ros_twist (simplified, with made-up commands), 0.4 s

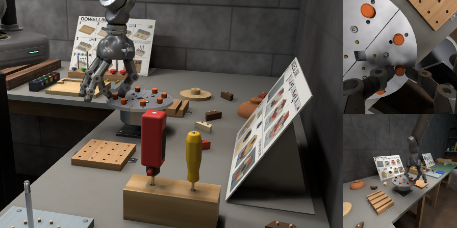R 389 218 136, -2 -4 -100, -42 -91 4, 18, tips 0 -22 175, 30 95 176, 0 20 178, -30 95 176. Camera 1241 -630 478, -57 76 -33, 80 61 3

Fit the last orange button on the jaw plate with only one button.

twist: {linear: {x: 0.000, y: 0.000, z: 0.014}, angular: {x: 0.00, y: 0.00, z: 0.00}}
gripper: {position: 0.026}
thumb: {thumb_x: 0.000, thumb_y: -0.006, thumb_z: 0.000}
index: {index_x: 0.000, index_y: 0.000, index_z: 0.000}
middle: {middle_x: 0.000, middle_y: 0.000, middle_z: 0.000}
ring: {ring_x: 0.000, ring_y: 0.000, ring_z: 0.000}
